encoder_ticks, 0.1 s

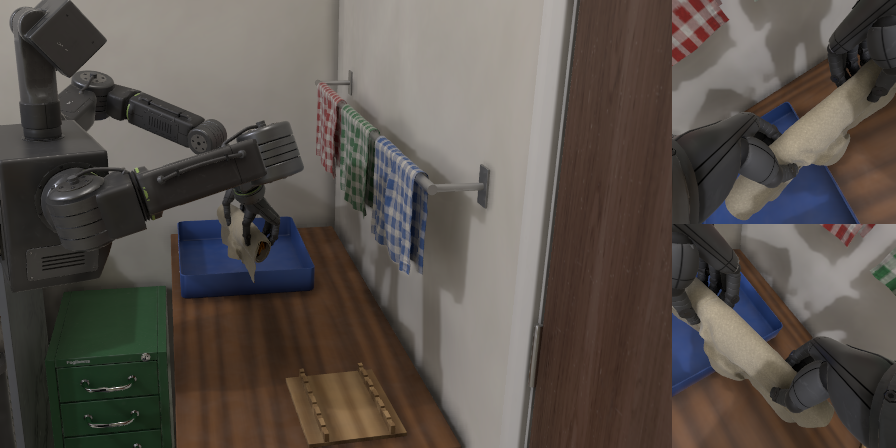R joints 104 8 -109 97 79 -63 95, 474 92 168, -26 13 -96, 96 6 -26, 11, tips 13 28 103, 18 52 105, 3 52 104, -10 50 103, -23 52 92. L joints 114 61 -123 115 85 -52 47, 483 223 170, -27 -10 -96, -95 19 25, 14, tips 13 -27 104, 18 -56 105, 3 -53 105, -11 -50 102, -23 -53 92. Torso joints 702. Base. Camera -154 -1419 781, 45 83 -33, 88 -47 2
3235,2137,803,3156,2943,1334,3129,11,13,28,103,18,52,105,3,52,104,-10,50,103,-23,52,92,3349,2739,645,3352,3018,1451,2584,14,13,-27,104,18,-56,105,3,-53,105,-11,-50,102,-23,-53,92,702,0,0,2048

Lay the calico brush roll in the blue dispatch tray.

3235,2137,803,3156,2944,1333,3130,0,14,36,101,18,47,104,3,52,104,-10,49,102,-23,50,92,3349,2738,645,3353,3017,1451,2585,0,14,-38,101,18,-49,103,3,-53,104,-11,-50,102,-23,-52,92,702,1,-1,2052
